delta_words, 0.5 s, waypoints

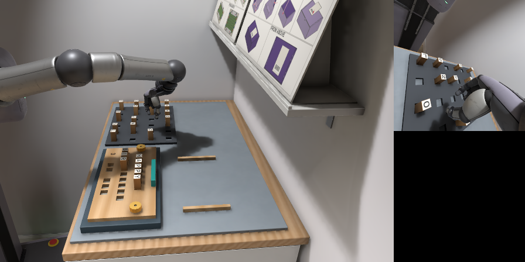R -142 458 986, -2 100 1, -70 -2 71, 17, tips 12 19 104, 13 59 106, 6 36 62, -9 34 55. Base. Camera 552, 1 47 88, 100 -3 0

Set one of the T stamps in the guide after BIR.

R right 35 down 11 away 172 tipnear 1 cw 36 tipright 1 open 1t500500500i500500500m500500500r500500500 B500500500
